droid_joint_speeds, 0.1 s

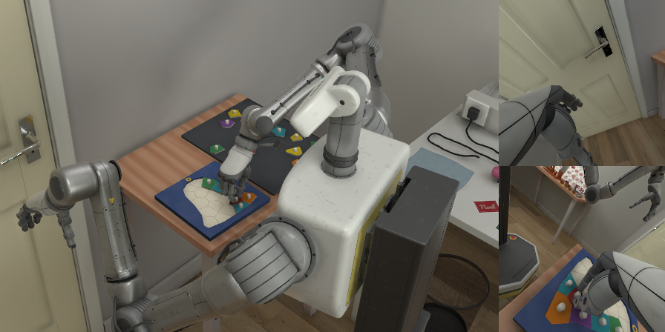R joints 59 82 -91 124 102 -28 -48, 457 -290 31, 0 0 -100, 10 99 0, 2, tips 16 37 134, 17 63 136, 7 47 77, -11 44 68. L joints 37 12 -6 118 9 -116 20, 635 225 224, 0 0 -100, -100 0 0, 104, tips 9 10 133, 25 -112 135, 6 -113 135, -11 -113 131. Torso joints 740. Base. Camera -297 971 1341, 38 -68 -63, -86 -51 3

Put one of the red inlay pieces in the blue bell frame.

[0.00, 0.00, 0.00, 0.00, 0.00, 0.00, 0.00, 0.97, 0.000, 0.000, 0.000, 0.000, 0.000, 0.000, 0.000, 0.000, 0.000, 0.000, 0.000, 0.000, 0.00, 0.00, 0.00, 0.00, 0.00, 0.00, 0.00, 0.00, 0.000, 0.000, 0.000, 0.000, 0.000, 0.000, 0.000, 0.000, 0.000, 0.000, 0.000, 0.000, 0.000, 0.000, 0.000, 0.00]
